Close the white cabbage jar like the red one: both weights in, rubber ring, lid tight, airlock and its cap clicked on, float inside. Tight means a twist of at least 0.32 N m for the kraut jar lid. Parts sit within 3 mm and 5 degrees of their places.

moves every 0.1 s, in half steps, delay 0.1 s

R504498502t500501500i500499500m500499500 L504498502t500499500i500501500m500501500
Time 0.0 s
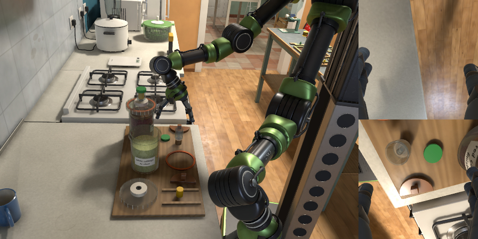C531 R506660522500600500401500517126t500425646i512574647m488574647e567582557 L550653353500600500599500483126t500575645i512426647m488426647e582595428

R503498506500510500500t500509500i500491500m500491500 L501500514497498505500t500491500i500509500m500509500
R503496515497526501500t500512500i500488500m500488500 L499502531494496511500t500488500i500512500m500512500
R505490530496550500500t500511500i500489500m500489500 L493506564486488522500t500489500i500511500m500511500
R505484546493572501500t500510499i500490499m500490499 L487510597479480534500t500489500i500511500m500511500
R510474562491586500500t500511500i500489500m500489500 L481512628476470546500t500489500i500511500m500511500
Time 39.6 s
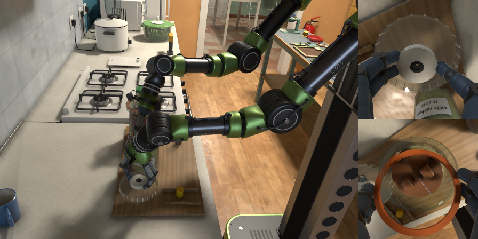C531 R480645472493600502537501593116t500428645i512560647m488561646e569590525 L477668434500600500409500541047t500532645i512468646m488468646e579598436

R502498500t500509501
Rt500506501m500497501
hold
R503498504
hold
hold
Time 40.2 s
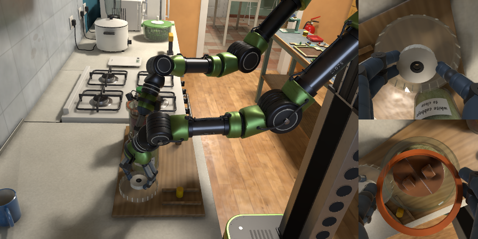C531 R479645472493600502537500593113t500433645i512563647m488563647e569590524 L477668434500600500409500541047t500532645i512468646m488468646e579598436

Lt500484497i500514497
hold
R503496504
R503494504
R504490502
R504486502
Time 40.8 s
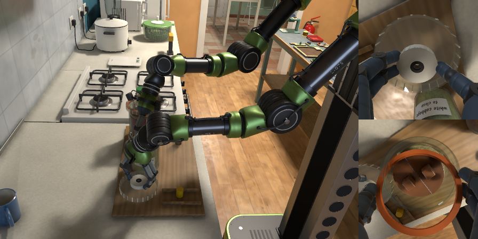C531 R479645472493600502537500593113t500433645i512563647m488563647e569590524 L477668434500600500409500541048t500532645i512468646m488468646e579598436

R502478502496500499500
R501470504494500497500m500498501
R499464504493500493500
R497462506491500491500m500496501
R498472504491500491500t500502501
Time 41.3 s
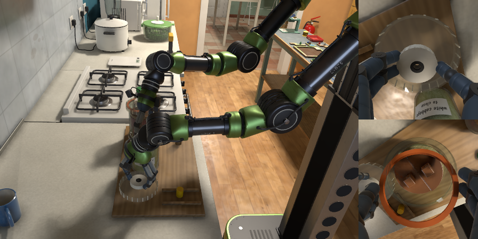C531 R479642472494600500537502593110t500436646i512563648m488563647e568590525 L477668434500600500409500541048t500532645i512468646m488468646e579598436

Ri500499500
R500492502t500501500m500499500
Rt500499499i500501499m500501499
Rt500502499i500498499m500498499
Rt500503499i500497499
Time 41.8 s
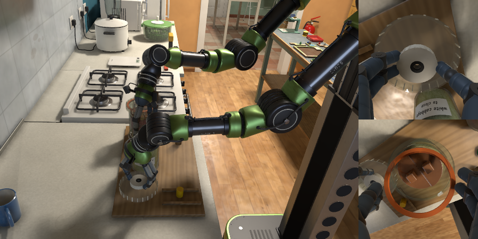C531 R479638472498600496537504593106t500438646i512562647m488560647e566588526 L477668434500600500409500541048t500532645i512468646m488468646e579598436

Rt500504500i500496500m500496500
Rt500504500i500495500m500497500
Ri500498500
Rt500501500
Rt500502500i500498500m500498500
R503498504t500501500m500499500 L503496504
R505498509t500500499i500499500 L505496509 B501502501
R508498517t500499500 L506498517 B503504503
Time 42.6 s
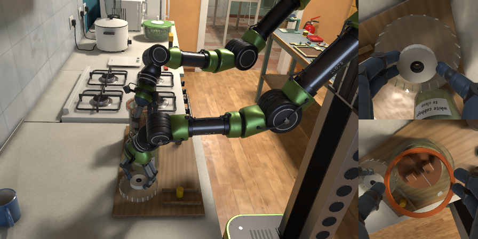C531 R479638472498600496537504593095t500444646i512556647m488555647e566588526 L477668434500600500409500540048t500532645i512468646m488468646e579598436

R511498526500502500500 L507498525500502500500 B505506504
R512498534 L508500533 B506507505
R514500542500504500500 L510498542500504500500 B507509507
R519498551500504500500 L513498550500504500500 B508511508
R522498556500504500500 L516496557500504500500 B509512508
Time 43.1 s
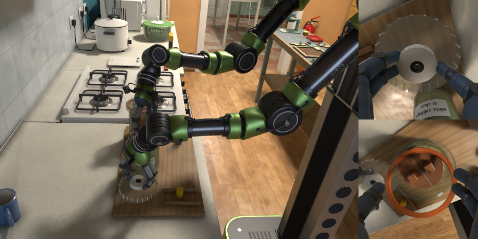C531 R478638472498600496537504593096t500443645i512556647m488555647e566591524 L477668433500600500408500540048t500532645i512468646m488468646e579599433

R521498560500504500500 L517498561500504500500 B509513508
R523498560500504500500 L517496561500504500500 B509513509
R520498562500506500500 L516498561500506500500 B509513509
R522498559 L516498560 B509512509
R518498556500504500500 L515498555500504500500 B508510508
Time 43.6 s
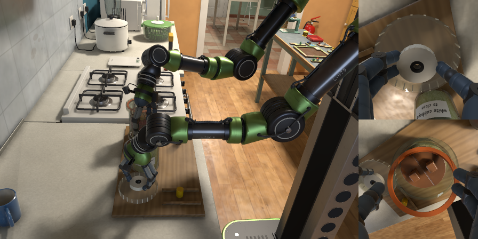C531 R478638471498600496537504593096t500443646i512556647m488555647e566597520 L477668432500600500408500540048t500532645i512468646m488468646e579601429

R517500550 L513498549500504500500 B507509507
R514498543500502500500 L510496543 B505507505
R513498535 L510496534 B504506504
R510498522500502500500 L507496524
R507498514 B501502501
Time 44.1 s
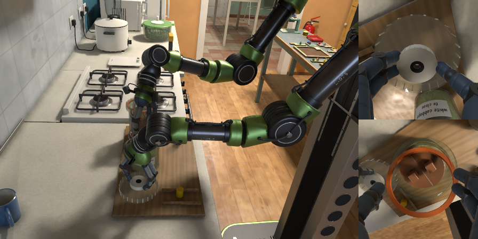C531 R478638471498600496537504593096t500443646i512556647m488555647e566600519 L477668433500600500408500540048t500532645i512468646m488468646e580602426

hold
hold
hold
hold
Rt500495500i500505500m500506500 L502510500
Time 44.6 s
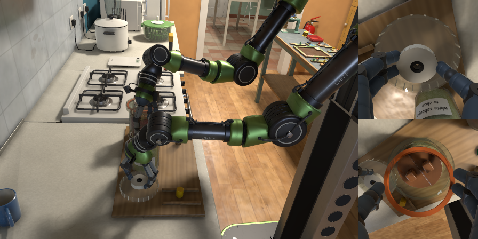C531 R479638472498600496537504593096t500443646i512556647m488555647e567601519 L477668434500600500408500540048t500532645i512468646m488468646e580602425

R502498500498500498500t500487500i500514500m500514500 L502522500
R502498500497500487500t500484500i500516500m500517500 L504536501
R500500500491500474500 L502540500
R498500502488498461500 L502538500
R496500501483498452500 L502530500
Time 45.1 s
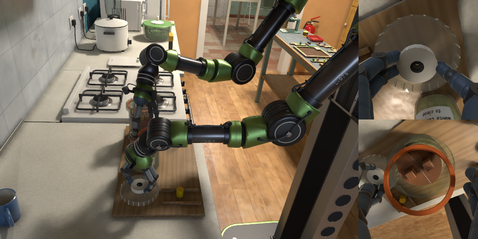C531 R479638472506600493537504593126t500427646i512572647m488573647e565600518 L478674434500600500408500540048t500532645i512468646m488468646e579601425

R496500501482498447500
R496500501483498445500
R498500500483498445500 L502500500
R500502500482500447500
R507508497486500456500
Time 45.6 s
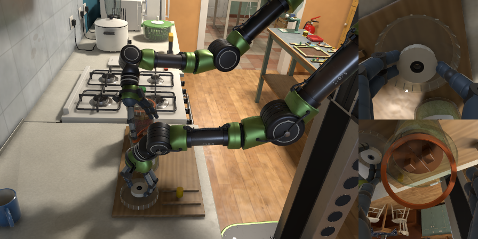C531 R478639472541589483537501593126t500426646i512573647m488574647e548588518 L477677434500600500408500540048t500532645i512468646m488468646e579601425

R515516497490500469500
R519520496
R521518496497500493500
R517512497
hold
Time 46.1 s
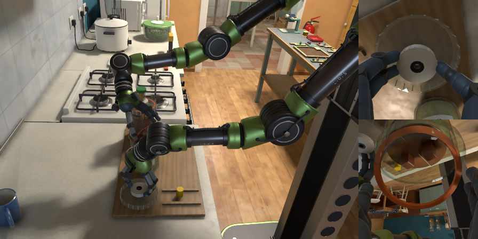C531 R481642471556580478537500593126t500426646i512573647m488574647e539577518 L477677434500600500408500540048t500532645i512468646m488468646e578601425

hold
hold
L502498500
hold
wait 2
R506496499
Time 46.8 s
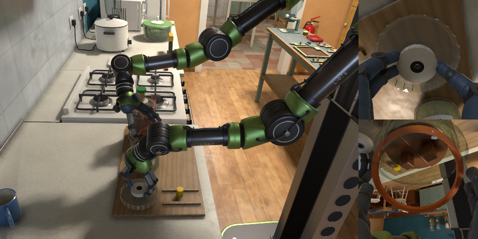C531 R481643471556580478537500593126t500426646i512573647m488574647e539577518 L477677434500600500408500540048t500532645i512468646m488468646e578601425

hold
hold
hold
Rt500504500i500496500m500496500 Lt500488498i500511497m500511498
Rt500512500i500488500m500488500 Lt500496499i500504499m500504499
Rt500512500 Lt500501500i500499500m500499500
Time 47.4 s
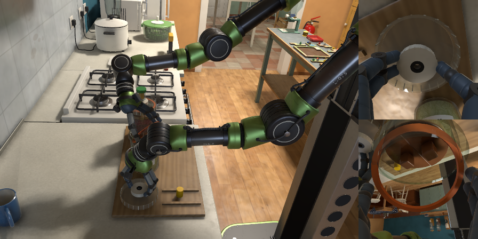C531 R481643471556580478537500593125t500428646i512570647m488571647e540578518 L477677434500600500408500540048t500533645i512468646m488468646e578601425

Rt500511499i500489499m500490499 Lt500502500i500498500m500498500
Rt500499500i500499500m500498500 Lt500503500i500497500m500497500
R504496501t500503501i500497501m500501500 Lt500504500i500496500m500496500
Rt500503502i500497502m500502501 Lt500508500i500492500m500492500
Rt500507501i500494501m500498500
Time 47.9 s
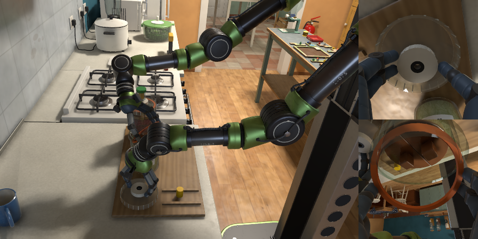C531 R482643470556580478537500593112t500435645i512565646m488562647e540578518 L477677434500600500408500540056t500537645i512464646m488464646e578601425

Rt500506501i500493501
hold
Ri500494501 L502494500
L502476500
L502456500
L504442501
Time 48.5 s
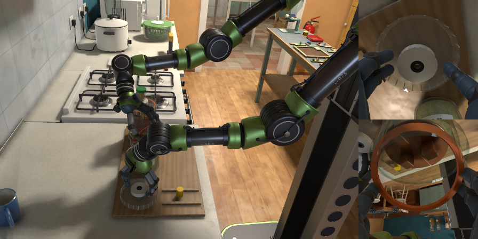C531 R482643470556580478537500593110t500436645i512565646m488561647e540578518 L477676434500600500408500540068t500543645i512459646m488458646e579601425

L504440501
L504454501
hold
hold
hold
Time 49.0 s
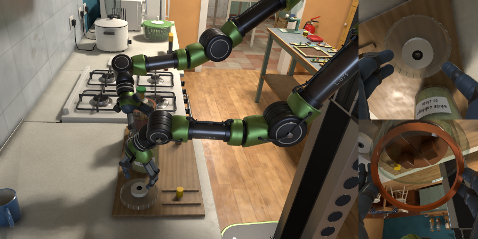C531 R482643471556580478537500593110t500436645i512565646m488561647e540578518 L478667434500600500408500540068t500543645i512458646m488458646e580602425

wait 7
R504494501
hold
R504490501
R504488501
R504484501
R504482501
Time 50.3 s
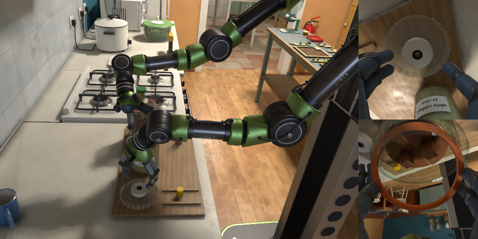C531 R482642470556580478537500593110t500436645i512565646m488561647e540578518 L477667434500600500408500540068t500543645i512458646m488458646e580602425

R504482501
R504486503t500504501i500493502
R504490503i500493501
Rm500499500
hold
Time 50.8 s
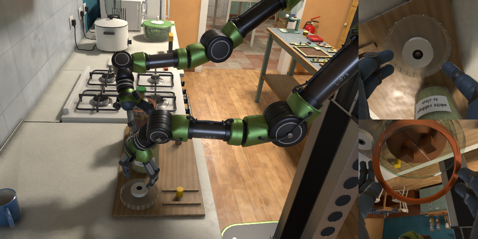C531 R482640471556580478537500593105t500439646i512562647m488560647e541579518 L478667434500600500408500540068t500543645i512458646m488458646e580602425

Rt500503500
Rm500499501
Rt500503500
Rt500503500m500498500
hold
Rt500500501i500499501m500501500
Rt500494500i500504500m500507500
Rt500489500i500509500m500511500
Rt500490499i500509499m500510499
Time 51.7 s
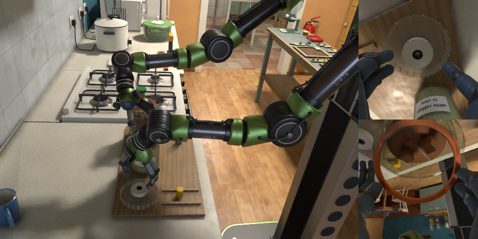C531 R482639471556580478537500593107t500438646i512562647m488562647e540579518 L477667434500600500408500540068t500543645i512458646m488458646e580602425

hold
R504498499i500503500
R504502499
R504510499500500498500m500501500
R504516501498500498500
R502518500
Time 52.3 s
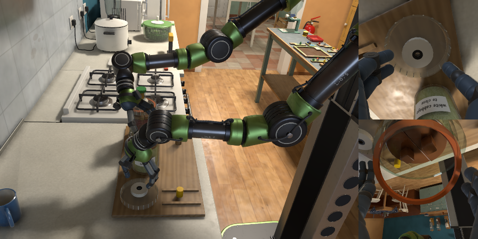C531 R482640471556580478537500593123t500429645i512570647m488570646e540579518 L477667434500600500408500540068t500543645i512458646m488458646e580602425

R502512500498500498500
hold
hold
hold
R506498501
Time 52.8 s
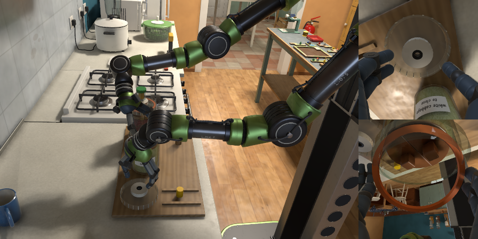C531 R481643470558579477537500593124t500429645i512570647m488570646e538575518 L477667434500600500408500540068t500543645i512458646m488458646e580602425

hold
Rt500502500i500498500m500498500
Rt500510500i500490500m500489500
Rt500512500i500488500m500487500
Rt500512500i500496500m500488500
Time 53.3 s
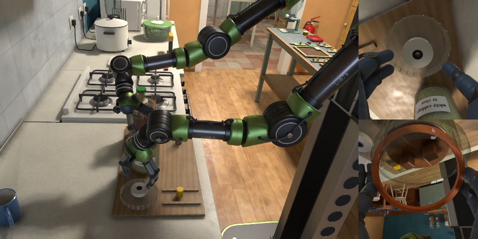C531 R482643470558579477537500593113t500435646i512566646m488564647e538576518 L477667434500600500408500540068t500543645i512458646m488458646e580602425

Rt500503501i500496501m500500501
Rt500510503i500490503m500495502
Rt500517503i500484503m500488502
Rt500518502i500483503m500487502
Rt500519502i500482503m500486502
hold
Rt500518502i500481503
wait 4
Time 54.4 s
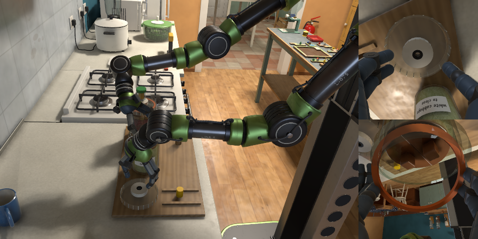C531 R482643470558579477537500593108t500438646i512566646m488561647e538576518 L477667434500600500408500540068t500543645i512458646m488458646e580602425

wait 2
R504494501
hold
R504492501
R504490501
R504488501
R504486501
hold
